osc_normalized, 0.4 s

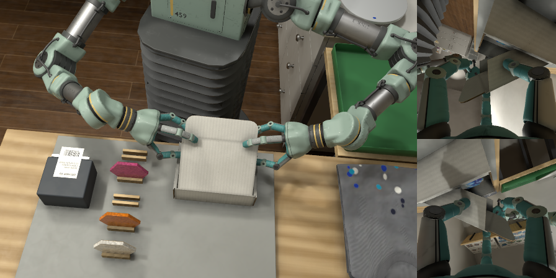R 428 91 939, -22 86 -47, -69 20 69, 69, tips 0 -42 147, 37 21 147, -38 22 147. L 383 267 939, 22 -86 -47, 51 51 -69, 70, tips 0 42 147, 37 -21 146, -38 -22 147. Camera 948 272 1854, -51 -12 -85, -31 95 6

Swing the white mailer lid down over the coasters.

[-0.009, -0.058, -0.042, 0.008, -0.070, 0.038, 0.02, 0.000, -0.008, 0.001, 0.000, 0.000, 0.000, 0.000, 0.000, 0.000, -0.034, 0.047, -0.042, 0.017, -0.056, -0.037, 0.02, 0.000, 0.000, 0.000, 0.000, 0.000, 0.000, 0.000, 0.006, 0.000]
